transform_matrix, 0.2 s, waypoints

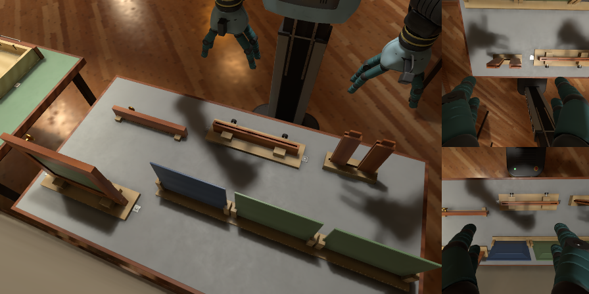R 459 -113 411, 0 -1 -100, 0 100 -1, 112, tips 19 -66 131, 19 66 131, -19 66 131, -19 -66 131. L 451 260 397, 0 -1 -100, 0 -100 1, 112, tips 19 66 131, 19 -66 131, -19 -66 131, -19 66 131. Base. Camera 996 109 910, -46 -24 -85, -37 93 -6
right matrix: -1.000 0.000 0.004 0.459 0.000 1.000 -0.007 -0.113 -0.004 -0.007 -1.000 0.411; gripper: 0.112; thumb: 0.019 -0.066 0.131; index: 0.019 0.066 0.131; middle: -0.019 0.066 0.131; ring: -0.019 -0.066 0.131
left matrix: 1.000 0.001 0.004 0.451 0.001 -1.000 -0.007 0.260 0.004 0.007 -1.000 0.397; gripper: 0.112; thumb: 0.019 0.066 0.131; index: 0.019 -0.066 0.131; middle: -0.019 -0.066 0.131; ring: -0.019 0.066 0.131
base: 0.000 0.000 0.000

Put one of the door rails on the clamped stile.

right matrix: -1.000 0.000 -0.001 0.466 0.000 1.000 -0.001 -0.119 0.001 -0.001 -1.000 0.407
left matrix: 1.000 0.000 -0.001 0.457 0.000 -1.000 -0.003 0.255 -0.001 0.003 -1.000 0.396
base: 0.036 -0.029 -0.002
